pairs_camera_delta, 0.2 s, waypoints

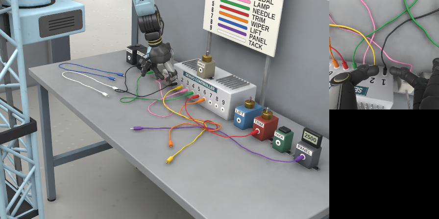R 4 -130 2014, 23 82 52, -62 -29 73, 24, tips 0 -24 158, 30 124 157, 0 23 160, -30 124 157. Camera 866, 4 -89 -45

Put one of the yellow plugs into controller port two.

position x=-6 y=+5 z=-28 rotation rx=+2.0 ry=-1.9 rz=+4.0 grip=-1 thumb thumb_x=+0 thumb_y=-1 thumb_z=+0 index index_x=+0 index_y=+1 index_z=-1 middle middle_x=+0 middle_y=+0 middle_z=+0 ring ring_x=+0 ring_y=+1 ring_z=-1
